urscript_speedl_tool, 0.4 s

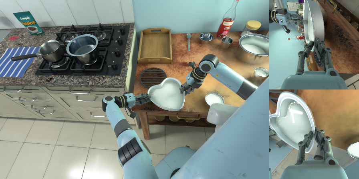R 189 726 445, -35 94 -2, 94 35 5, 3. L -3 716 419, 89 33 32, -31 94 -12, 3. Camera 792, -10 83 55, 99 12 0

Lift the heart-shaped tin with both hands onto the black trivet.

speedl(in_tool([0.017, -0.008, 0.000, 0.00, -0.02, -0.04]), a=5) # right
rq_move(255) # right
speedl(in_tool([-0.011, 0.000, -0.004, 0.00, -0.05, -0.01]), a=5) # left
rq_move(254) # left
